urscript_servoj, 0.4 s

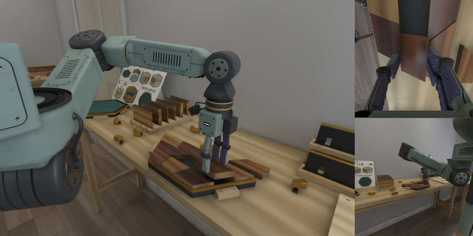R joints -50 113 79 127 66 85 -162, 574 -114 78, 0 0 -100, 100 -10 0, 49. Torso joints 580. Camera 176 -309 377, 72 58 -38, 63 -78 2
servoj([-0.8731, 1.9671, 1.3853, 2.2081, 1.1478, 1.4785, -2.8235])
rq_move(152)
set_torso([0.580])

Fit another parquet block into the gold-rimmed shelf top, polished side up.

servoj([-0.8709, 1.9641, 1.3954, 2.2119, 1.1560, 1.4711, -2.8262])
rq_move(164)
